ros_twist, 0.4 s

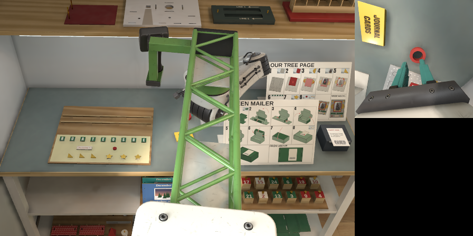R 771 66 853, 1 0 -100, 73 68 0, 31. Base. Camera -715 33 2225, 72 5 -69, 10 -99 3

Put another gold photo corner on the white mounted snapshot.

twist: {linear: {x: -0.219, y: 0.193, z: -0.002}, angular: {x: -0.01, y: 0.00, z: -1.16}}
gripper: {position: 0.031}
cmd_vel: {linear: {x: 0.000, y: 0.000}, angular: {z: 0.000}}
